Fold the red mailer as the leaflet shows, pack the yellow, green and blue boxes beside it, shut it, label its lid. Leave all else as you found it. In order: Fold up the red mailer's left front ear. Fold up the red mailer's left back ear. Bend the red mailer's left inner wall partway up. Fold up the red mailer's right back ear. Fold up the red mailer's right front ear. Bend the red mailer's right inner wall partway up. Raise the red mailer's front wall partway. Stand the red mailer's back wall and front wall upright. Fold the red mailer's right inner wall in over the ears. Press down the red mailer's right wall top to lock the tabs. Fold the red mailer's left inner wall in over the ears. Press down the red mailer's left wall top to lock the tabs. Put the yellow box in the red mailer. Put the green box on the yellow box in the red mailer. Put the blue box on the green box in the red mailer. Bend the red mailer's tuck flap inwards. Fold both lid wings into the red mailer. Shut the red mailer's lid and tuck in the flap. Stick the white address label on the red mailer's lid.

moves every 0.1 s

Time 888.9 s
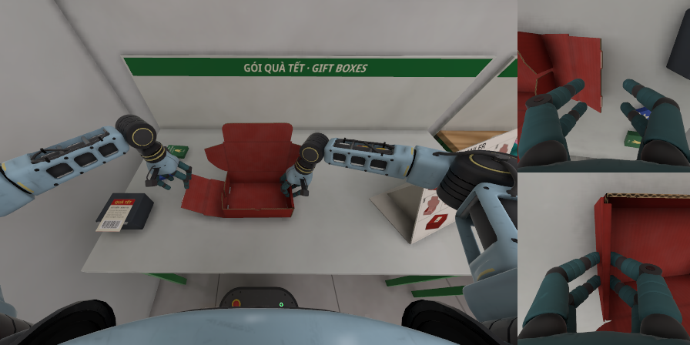C551 R529636337483599499401483499004t519490629i519510630m481510630r481490630e597560293 L428621336509600502400509499048t519532631i519468631m481468631r481532631e383558271 E500552

L449532500498500499500
L468543499499500499500
L484542500
L494529499
L499515499
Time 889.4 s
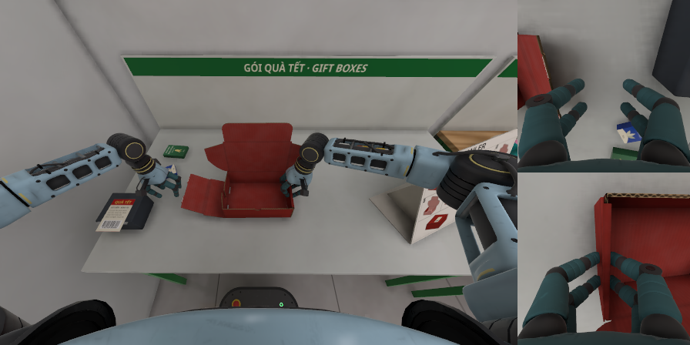C551 R529636337483599499401483499004t519490629i519510630m481510630r481490630e597560293 L417636336510599500401510499048t519532631i519468631m481468631r481532631e381561267 E500552

hold
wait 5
L501499499
hold
hold
L503500500500500494500
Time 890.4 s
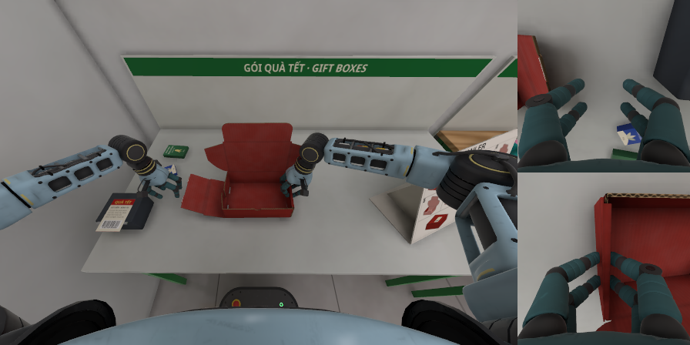C551 R529636337483599499401483499004t519490629i519510630m481510630r481490630e597560293 L417636336510599501401510499048t519532631i519468631m481468631r481532631e381561267 E500552

L506501501500500489500
L510501501500500489500
L513499501500500493500
L519492500500500494500
L526485500500500493500
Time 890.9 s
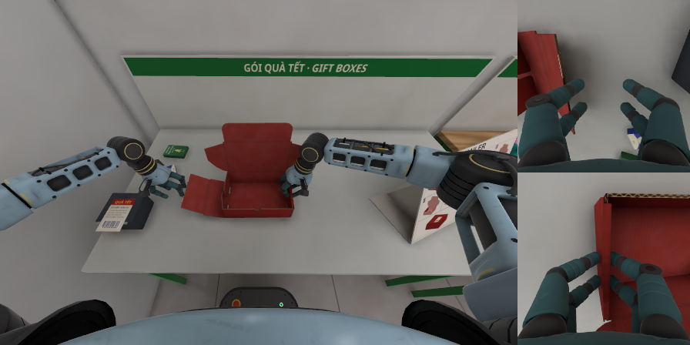C551 R529636337483599499401483499004t519490629i519510630m481510630r481490630e597560293 L422635336523597500403523498048t519532631i519468631m481468631r481532631e382562267 E500552

L532479500500500491500
L536475500500500489500i500499500m500499500
L539474500500500488500
L541474500500500488500i500498500m500498500e503498506
L543477500500500490500e505497510
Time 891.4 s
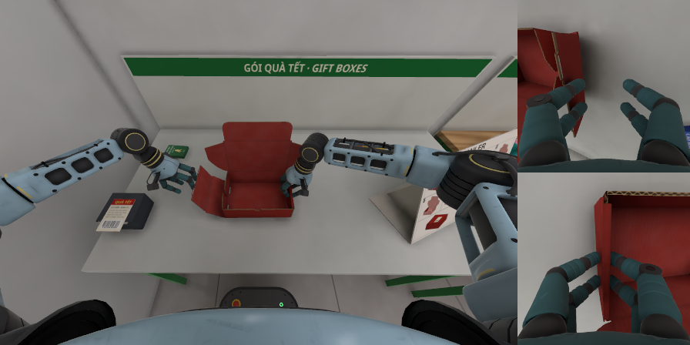C551 R529636338483599499401483499004t519490629i519510630m481510630r481490630e597560294 L437625337538593501407538498048t519532631i519468631m481468631r481532631e382562269 E500552

Rt500513495i500476486m500477487 L545481500500500491500i500498500m500498500
L541491499500500493500
L536502499500500494500
L532510499500500495500
Rt500512495m500479488r500522488 L529514499i500499501
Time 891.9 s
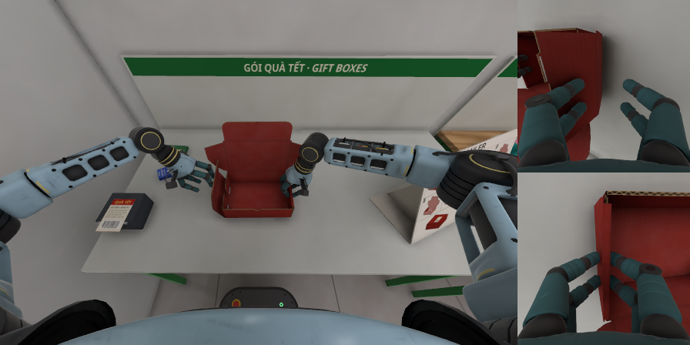C551 R529636337483599499401483499004t519490630i519510630m481510630r481490630e597560293 L453624337546589500411546498049t519532631i519467631m481467631r481532631e385563273 E500552

Ri500477487 L528514500
Rt500511495i500478487m500480489r500521489 L527512500
L526509500
L524507499500500501500m500501500
L522506499500500502500
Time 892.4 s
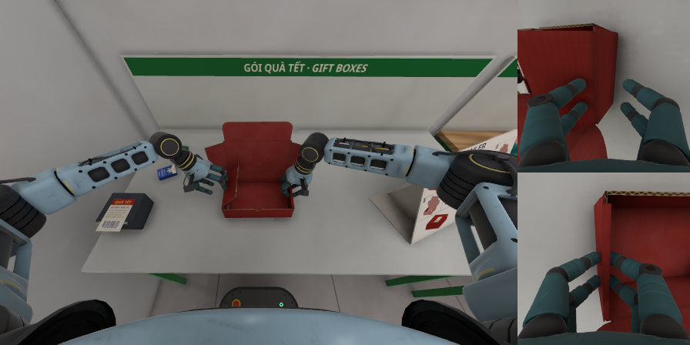C551 R529636337483599499401483499004t519489630i519510630m481510630r481490630e597560293 L464628337546589500411546498046t519532631i519470631m481469631r481532631e390566278 E500552

L520508499501500503500i500497500m500499500
L520512499501500504500i500495500
L518516499500500504500i500494500
L515518499500499506500i500494500
L512520499500500510500i500495501
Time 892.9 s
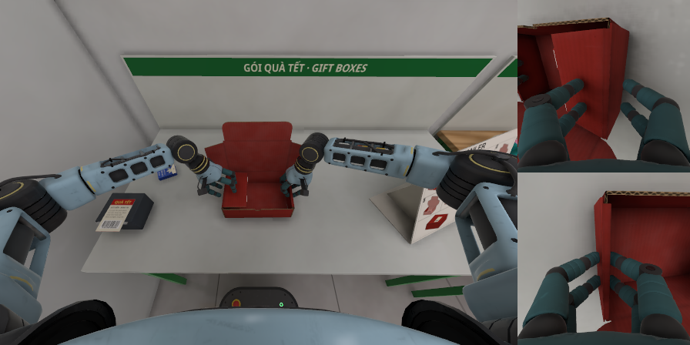C551 R529636337483599499401483499004t519489630i519510630m481510630r481490630e597560293 L470634337541591500409541498050t519532631i519466631m481467631r481532631e395569283 E500552

L508520499500500514500e520500518
L506519500500500518500i500500501
Rt500512495i500477487m500479488r500522488 L502517500500500520500i500503500
L501515500500500520500
L499510499500500515500
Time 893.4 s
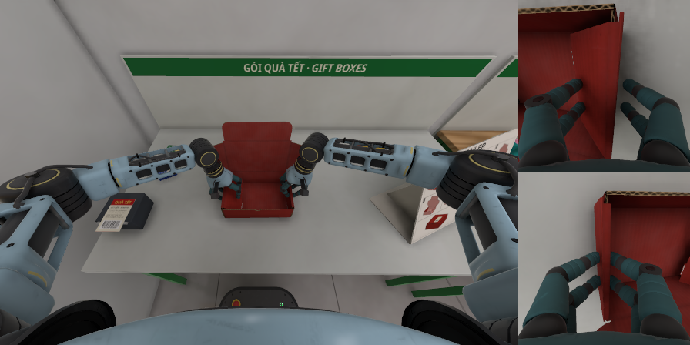C551 R529636337483599499401483499004t519490630i519510630m481510630r481490630e597560293 L472641337517598500402517499051t519532631i519465631m481466631r481532631e403569290 E500552

Li500503500m500502501
L499502499
Li500503499
Lm500503500
hold
